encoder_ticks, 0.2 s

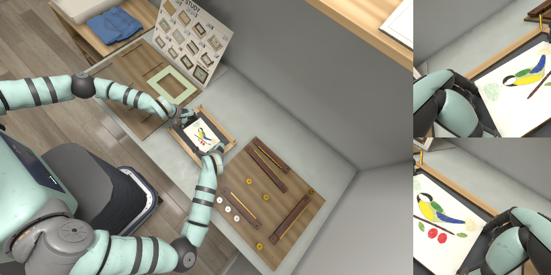R joints 34 52 -30 92 66 -62 59, 564 -271 32, 0 31 -95, 100 -6 -2, 43, tips 15 2 104, 13 78 105, 5 36 63. L joints 71 10 -65 62 52 -62 89, 579 -114 32, -5 -30 -95, -99 11 2, 42, tips 11 -2 105, 12 -77 106, 5 -36 61. Torso joints 248. Base. Camera 307 -380 871, 31 19 -93, 69 -72 8
2437,2642,1705,3099,2802,1342,2720,43,15,2,104,13,78,105,5,36,63,2851,2164,1305,2753,2642,1342,3062,42,11,-2,105,12,-77,106,5,-36,61,248,0,0,2048

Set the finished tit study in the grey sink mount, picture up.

2435,2641,1705,3097,2802,1348,2714,42,17,2,104,14,77,106,5,36,62,2848,2165,1304,2753,2641,1347,3058,42,13,-2,105,13,-77,106,5,-36,61,248,0,0,2048
